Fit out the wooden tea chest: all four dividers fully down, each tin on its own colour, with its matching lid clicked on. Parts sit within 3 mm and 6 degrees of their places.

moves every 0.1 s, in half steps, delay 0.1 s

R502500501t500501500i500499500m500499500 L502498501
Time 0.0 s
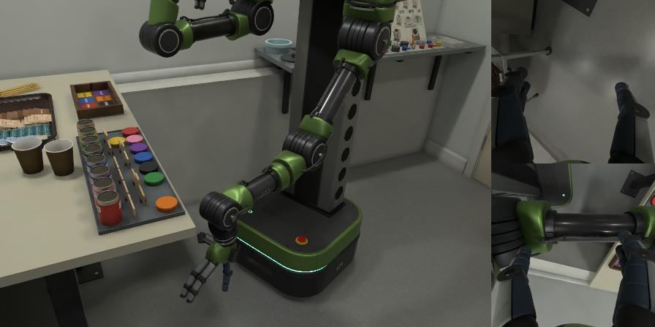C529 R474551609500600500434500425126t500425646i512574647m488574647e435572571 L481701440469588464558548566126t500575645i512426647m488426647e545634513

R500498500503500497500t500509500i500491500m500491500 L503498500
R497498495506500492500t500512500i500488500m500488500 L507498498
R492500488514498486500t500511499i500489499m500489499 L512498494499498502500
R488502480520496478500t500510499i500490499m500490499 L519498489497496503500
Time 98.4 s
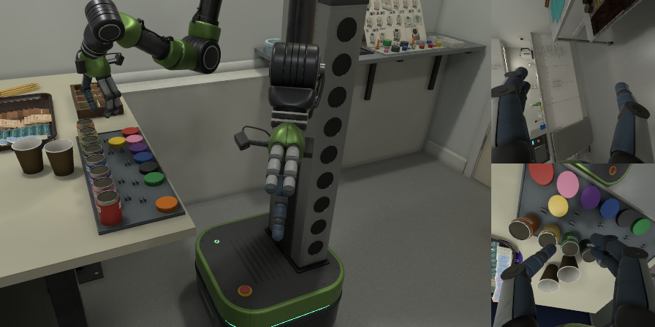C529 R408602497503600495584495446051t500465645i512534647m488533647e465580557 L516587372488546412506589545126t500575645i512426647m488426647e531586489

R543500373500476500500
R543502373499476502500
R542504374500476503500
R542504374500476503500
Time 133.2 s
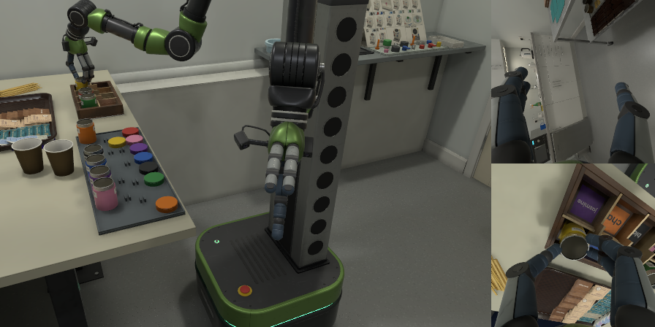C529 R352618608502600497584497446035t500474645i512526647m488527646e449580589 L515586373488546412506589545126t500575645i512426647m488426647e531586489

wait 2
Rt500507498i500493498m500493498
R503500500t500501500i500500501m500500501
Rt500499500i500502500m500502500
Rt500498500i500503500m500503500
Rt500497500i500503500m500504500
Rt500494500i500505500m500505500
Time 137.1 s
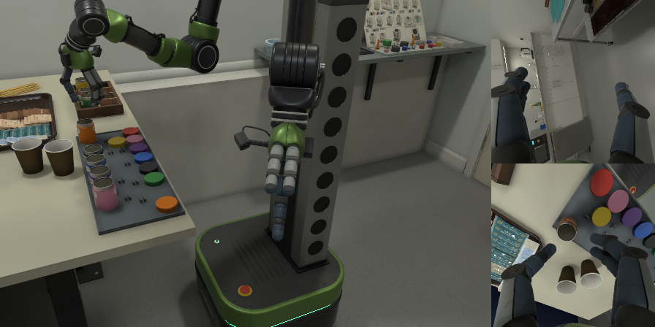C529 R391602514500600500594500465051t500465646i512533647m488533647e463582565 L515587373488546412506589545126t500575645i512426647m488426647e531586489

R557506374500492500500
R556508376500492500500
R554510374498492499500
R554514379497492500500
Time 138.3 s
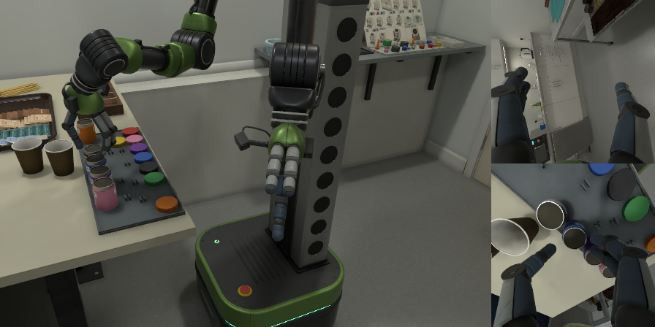C529 R411612466500600501597500475051t500465646i512533647m488533647e463572538 L516587372488546412506589545126t500575645i512426647m488426647e531586489

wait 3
R500500503
R499500504
hold
R499498504
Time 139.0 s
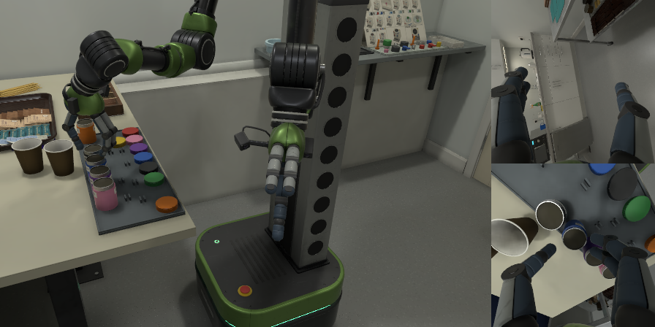C529 R411612466500600500597500475051t500465646i512533647m488533647e463572539 L516587372488546412506589545126t500575645i512426647m488426647e531586489

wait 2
R502502504
R502508504
R503520503
R503528503
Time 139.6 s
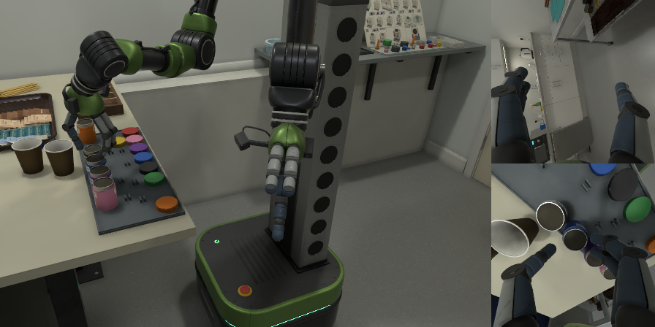C529 R411612466500600500597500475051t500465646i512533647m488533647e463572539 L516587372488546412506589545126t500575645i512426647m488426647e531586489

R503530503
R502526504
R500520503
R500514503
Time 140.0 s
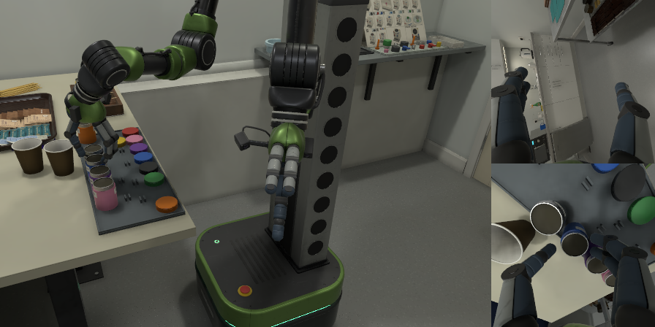C529 R411617466500600500597500475051t500465646i512533647m488533647e464573540 L516587372488546412506589545126t500575645i512426647m488426647e531586489

hold
hold
hold
Rt500505500i500495500m500496500
Rt500512500i500489500m500489500
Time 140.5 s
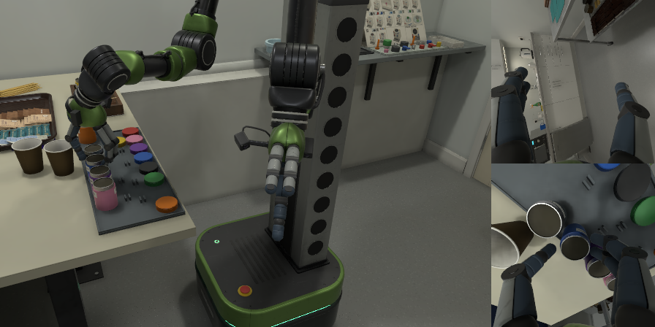C529 R411619466500600500597500475051t500465646i512533647m488533647e464573540 L516587372488546412506589545126t500575645i512426647m488426647e531586489

Rt500505499i500496499m500496499
Rt500511497i500492498m500491498
Rt500506498i500496499m500495499
R500490503t500506498i500495499m500494499
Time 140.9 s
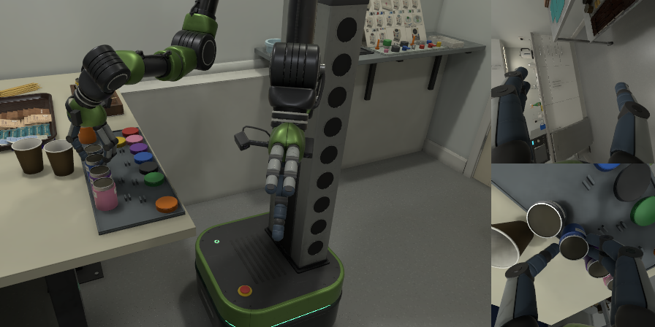C529 R411619466500600500597500475038t500472645i512527646m488528646e464573540 L516587372488546412506589545126t500575645i512426647m488426647e531586489

R502478504t500506499i500495499m500493499
R502456501t500507499i500494499
R502436501t500508498i500493499m500492498
R502414501t500510498i500493499m500491498
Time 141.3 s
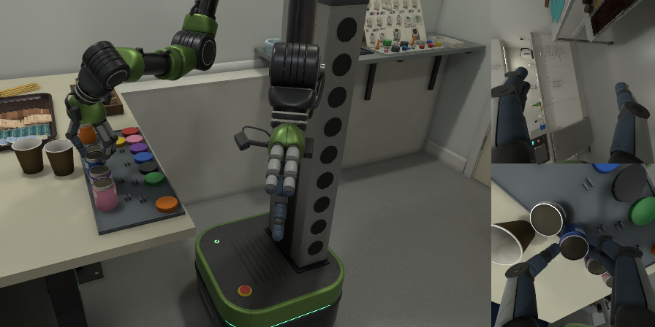C529 R411616466500600500597500475037t500473645i512526646m488527647e464573540 L515587372488546412506589545126t500575645i512426647m488426647e531586489

R499404504t500511497i500492498m500490498
R494408513
R488424531t500512496i500490497m500489497
R477446561
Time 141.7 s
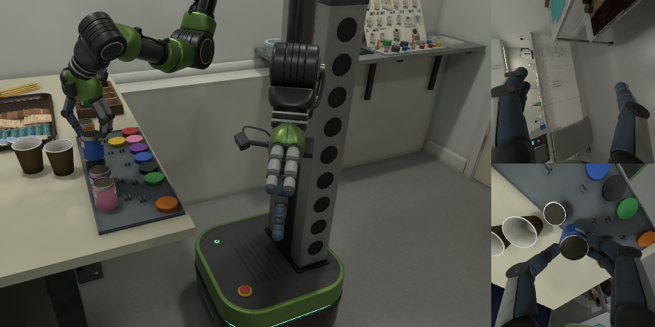C529 R411601467500600500597500475036t500473645i512526646m488527647e463571537 L516587372488546412506589545126t500575645i512426647m488426647e531586489

R464462589t500514496i500489497m500487497
R454474612500502500500
R450480624t500515496i500488497m500486497
R449484628
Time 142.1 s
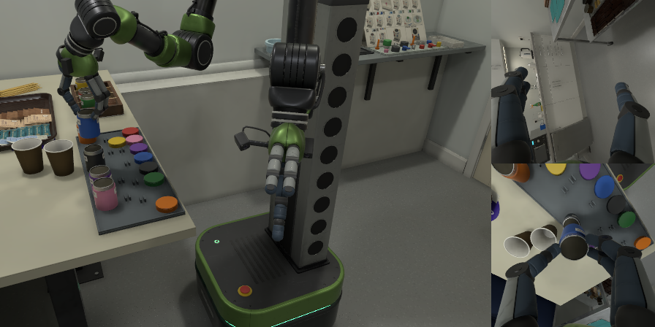C529 R406593479500600500597500474035t500474645i512526646m488527646e461574544 L516587372488546412506589545126t500575645i512426647m488426647e531586489

R447488630500502500500
R447490630
R446492631
R446494631502502501500
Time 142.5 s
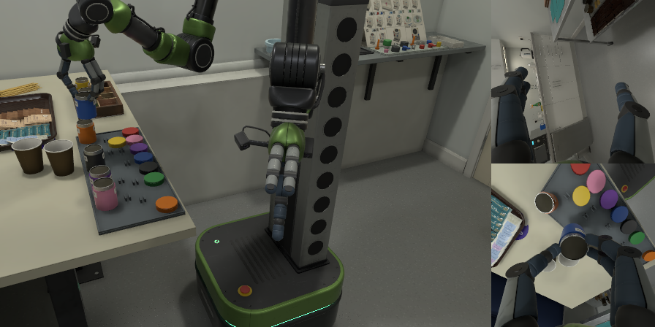C529 R397591502500600499596500473035t500474645i512526646m488527647e461579555 L516587372488546412506589545126t500575645i512426647m488426647e531586489

R448496632
R447496630502504501500
R447498630
R447498630
